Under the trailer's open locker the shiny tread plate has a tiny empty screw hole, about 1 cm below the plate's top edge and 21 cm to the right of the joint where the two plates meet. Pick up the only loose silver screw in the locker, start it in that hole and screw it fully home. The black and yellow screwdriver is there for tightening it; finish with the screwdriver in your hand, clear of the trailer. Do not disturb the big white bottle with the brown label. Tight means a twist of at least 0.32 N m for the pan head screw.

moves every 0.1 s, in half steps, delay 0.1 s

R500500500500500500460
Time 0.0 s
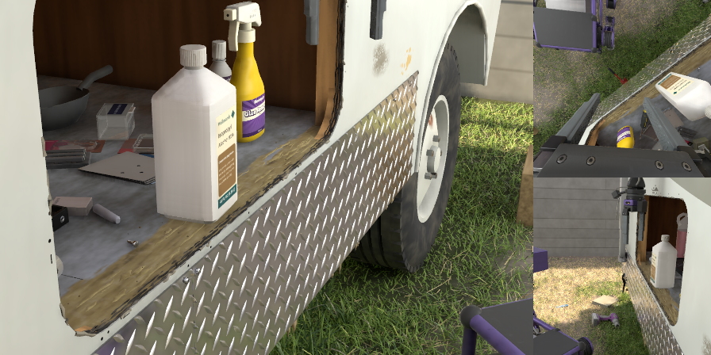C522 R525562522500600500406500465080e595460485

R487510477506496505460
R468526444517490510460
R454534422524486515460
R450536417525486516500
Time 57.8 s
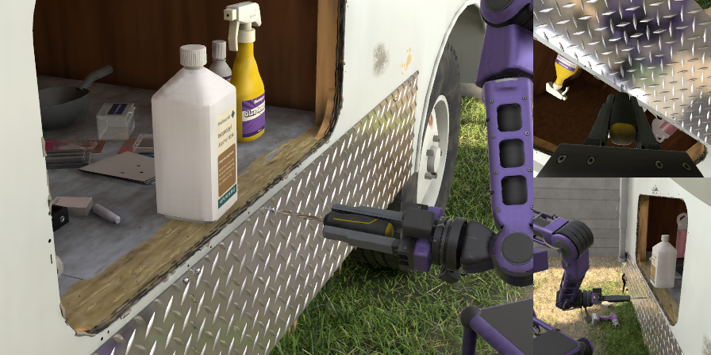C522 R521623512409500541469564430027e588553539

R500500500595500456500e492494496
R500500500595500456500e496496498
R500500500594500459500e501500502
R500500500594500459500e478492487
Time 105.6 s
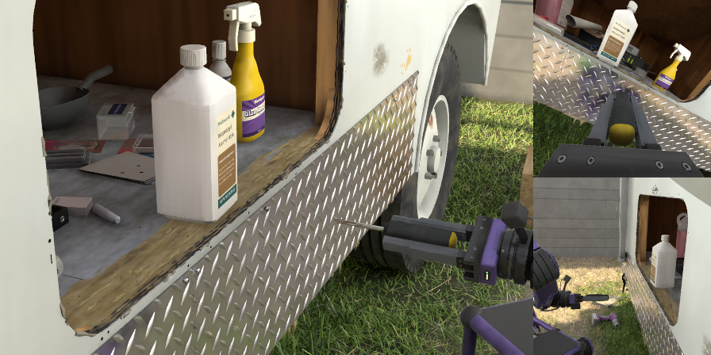C522 R540623503409500541538461584027e614570545

hold
hold
hold
hold
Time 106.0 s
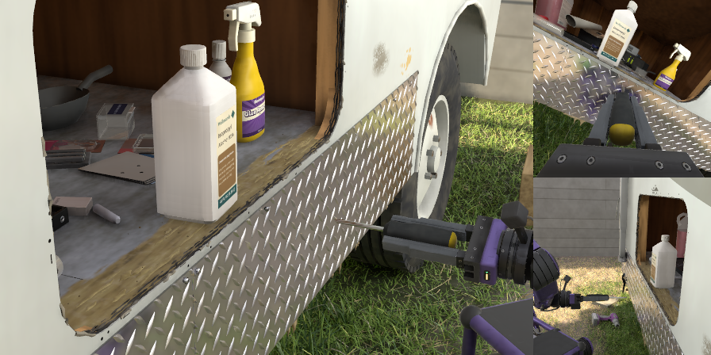C522 R540623503409500541538461584027e614570545

hold
hold
hold
hold
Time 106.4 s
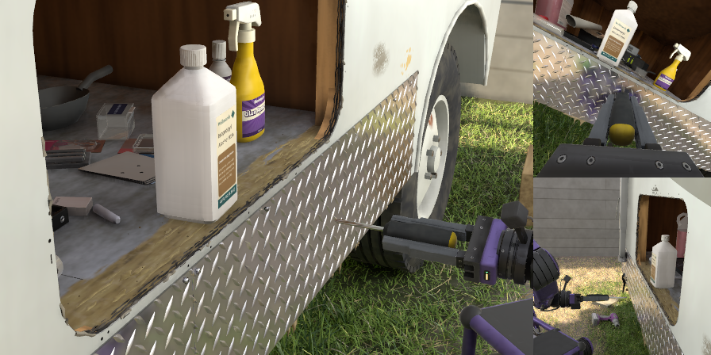C522 R540623503409500541538461584027e614570545

done
